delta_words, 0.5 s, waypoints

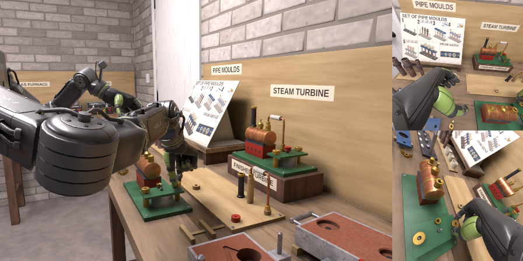R -54 276 742, 0 100 0, 35 0 94, 7, tips 14 31 125, 17 62 126, 6 45 70, -10 41 63, -21 39 56. L -222 138 1004, 45 77 -46, -71 0 -71, 62, tips 15 -8 124, 21 -85 125, 4 -86 126, -13 -86 122, -28 -88 109. Camera 1196, 0 18 98, 100 1 0

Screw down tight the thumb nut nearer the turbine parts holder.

R right 0 open 8t495495500i504504500m500500499r500500500l500500500 L right 0t500500500i500500500m500499500r500499500l500501500
